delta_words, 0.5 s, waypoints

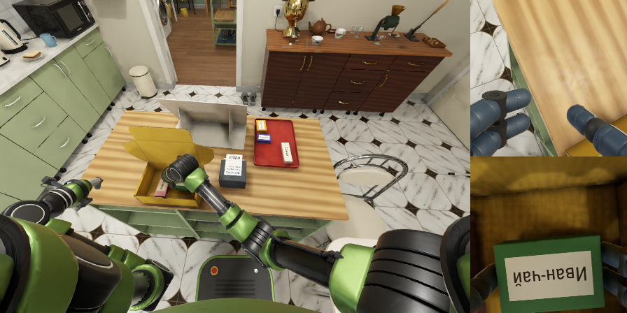R -233 702 355, 2 97 23, 100 0 -7, 74, tips 0 -45 145, 12 46 147, -12 46 147. L -508 572 251, -33 85 40, 54 -17 82, 29, tips 0 24 146, 12 -23 146, -12 -23 147. Base. Head 0 54. Camera 745, 0 81 58, 100 0 0

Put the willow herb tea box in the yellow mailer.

R right 1 down 20 tipaway 0 close 6t500499500i500499500m500499500 L right 0 close 1i500500500m500500500 B500500500
